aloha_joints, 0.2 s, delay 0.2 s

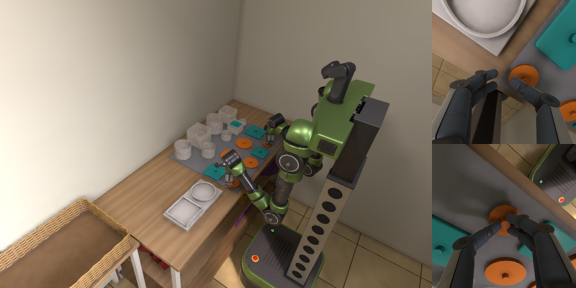R joints 15 -9 134 -22 -90 -151, 400 -345 835, 1 0 -100, -64 76 0, 7, tips 0 -13 144, 12 12 146, -12 12 146. L joints 3 -4 139 37 -110 138, 393 175 886, -1 0 -100, 50 -86 0, 21, tips 0 19 145, 12 -18 147, -12 -18 146. Torso joints 529. Base. Camera -120 1135 2009, 42 -66 -63, -82 -57 5
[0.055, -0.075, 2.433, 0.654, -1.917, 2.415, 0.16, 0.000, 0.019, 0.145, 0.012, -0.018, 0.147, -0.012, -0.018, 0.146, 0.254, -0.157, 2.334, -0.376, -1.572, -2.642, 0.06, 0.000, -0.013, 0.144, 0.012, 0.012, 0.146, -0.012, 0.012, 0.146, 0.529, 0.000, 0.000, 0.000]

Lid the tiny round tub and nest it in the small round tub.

[0.055, -0.075, 2.433, 0.653, -1.917, 2.416, 0.16, 0.000, 0.019, 0.145, 0.012, -0.018, 0.147, -0.012, -0.018, 0.146, 0.266, -0.034, 2.314, -0.367, -1.664, -2.692, 0.00, 0.000, -0.003, 0.141, 0.012, 0.004, 0.143, -0.012, 0.005, 0.143, 0.529, 0.000, 0.000, 0.000]
